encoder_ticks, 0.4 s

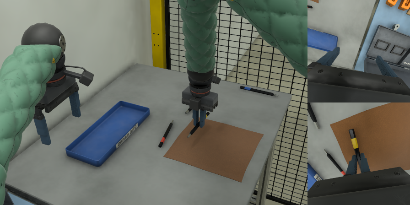R joints 136 -6 143 123 57 35 22, 589 -494 60, 0 0 -100, -99 14 0, 12. L joints 103 18 -87 87 -79 97 -111, 803 -71 279, 0 0 -100, 0 100 0, 110. Torso joints 605. Base. Camera 298 464 766, 37 -77 -53, -91 -41 -4
3591,1976,3679,3442,2700,2446,2298,12,3219,2258,1054,3035,1155,3155,788,110,605,0,0,2048

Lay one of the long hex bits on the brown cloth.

3590,1969,3686,3488,2754,2427,2203,9,3219,2258,1054,3034,1155,3155,787,110,605,0,0,2048
